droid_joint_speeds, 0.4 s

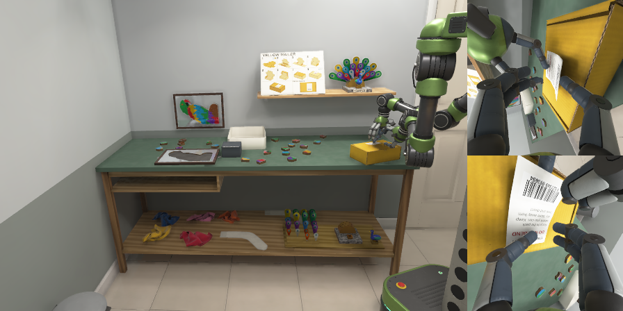R joints -14 31 75 -3 -104 -96, 612 -4 113, -18 58 -79, -28 74 61, 24, tips 0 -21 146, 12 20 147, -12 20 147. L joints -39 -1 113 -15 -91 33, 536 -19 136, 90 -5 -43, -42 4 -91, 45, tips 0 32 145, 12 -31 147, -12 -31 147. Torso joints 636. Base. Camera -898 1359 703, 90 -29 -33, -32 -95 -4

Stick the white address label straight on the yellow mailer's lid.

[0.00, -0.01, -0.05, 0.00, 0.06, 0.00, 0.81, 0.000, 0.000, 0.000, 0.000, 0.000, 0.000, 0.000, 0.000, 0.000, 0.01, 0.00, 0.00, 0.01, 0.01, -0.02, 0.64, 0.000, 0.000, 0.000, 0.000, 0.000, 0.000, 0.000, 0.000, 0.000, 0.000, 0.000, 0.000, 0.000]
